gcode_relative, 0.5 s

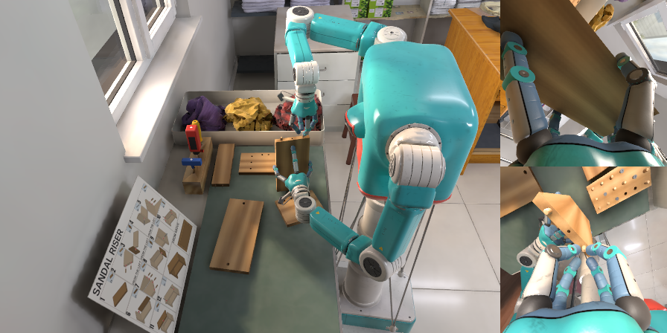R 297 -81 290, 1 1 -100, -92 -39 -1, 16, tips 0 -15 123, 14 0 123, 0 15 123, -14 0 123. L 331 -64 136, 30 -95 0, 95 30 0, 113, tips 0 63 124, 93 0 111, 0 -63 125, -93 0 111. Base. Camera 236 957 1090, 18 -71 -68, -98 -18 -7

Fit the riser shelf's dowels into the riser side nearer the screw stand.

T1 G91 G1 X0.2 Y-0.2 Z5.1 A0.0 B0.0 C0.0 S18.2
T2 G91 G1 X0.0 Y0.0 Z0.0 A0.0 B0.0 C0.0 S98.1
